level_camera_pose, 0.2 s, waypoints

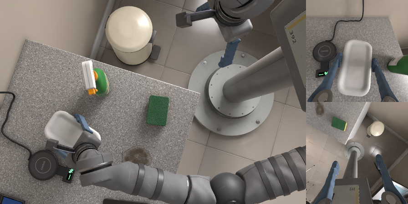R 146 696 219, 0 100 0, -38 0 93, 124. L -255 924 -18, -49 81 32, 54 0 84, 98. Camera 1903, 0 100 9, 100 0 0
R536674305500600500462500593124 L436731245451581532554500584098

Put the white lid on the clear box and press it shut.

L436735245451581531554500584092
